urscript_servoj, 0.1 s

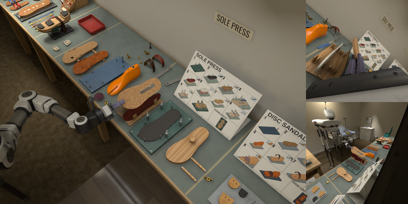R joints -54 74 91 133 2 -80 47, 798 -82 1044, 99 -1 -14, 12 -57 81, 4. Torso joints 640. Base. Camera 415 -735 2043, 40 44 -80, 73 -68 -1
servoj([-0.9487, 1.2947, 1.5906, 2.3276, 0.0333, -1.3880, 0.8120])
rq_move(245)
set_torso([0.640])
set_base([0.000, 0.000, 0.0000])

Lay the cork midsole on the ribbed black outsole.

servoj([-0.8026, 1.1340, 1.5558, 2.2819, 0.1417, -1.4658, 0.6336])
rq_move(255)
